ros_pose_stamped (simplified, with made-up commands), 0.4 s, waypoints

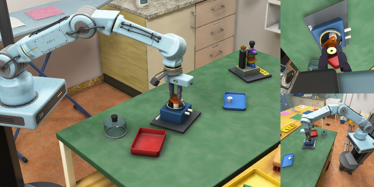R 736 -3 112, 0 0 -100, 93 -36 0, 21. Base. Camera 1046 -1432 920, -26 84 -48, 96 27 -5
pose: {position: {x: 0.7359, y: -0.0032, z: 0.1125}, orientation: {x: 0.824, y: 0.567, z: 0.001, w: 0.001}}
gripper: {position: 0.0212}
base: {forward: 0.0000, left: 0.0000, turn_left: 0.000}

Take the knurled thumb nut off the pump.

pose: {position: {x: 0.7367, y: -0.0130, z: 0.1142}, orientation: {x: 0.518, y: 0.855, z: 0.001, w: 0.001}}
gripper: {position: 0.0000}
